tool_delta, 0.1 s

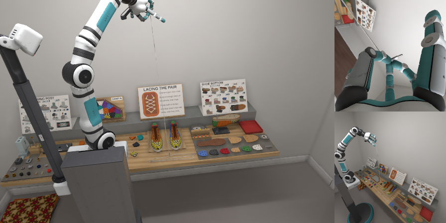R -103 154 1254, 43 49 76, 31 -87 39, 0, tips 0 -10 134, 102 -33 138, 7 8 133, -4 2 134, -102 -33 138. Base. Camera 1203, -3 53 85, 100 5 0

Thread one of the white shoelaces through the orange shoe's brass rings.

R522491488502505500499t500503497i500500500m497498498r503499498l500500500 B500500500
